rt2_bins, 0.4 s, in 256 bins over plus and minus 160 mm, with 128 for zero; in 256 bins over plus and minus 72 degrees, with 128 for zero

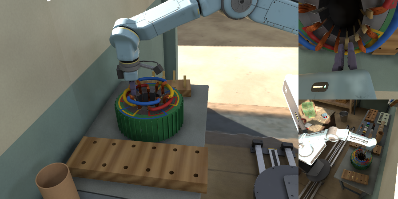R 724 201 140, 0 -2 -100, -26 96 -2, 10. Base. Camera 471 864 561, 24 -80 -55, -97 -24 -8

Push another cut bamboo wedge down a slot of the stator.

0 127 127 116 128 128 128 255 128 128 128
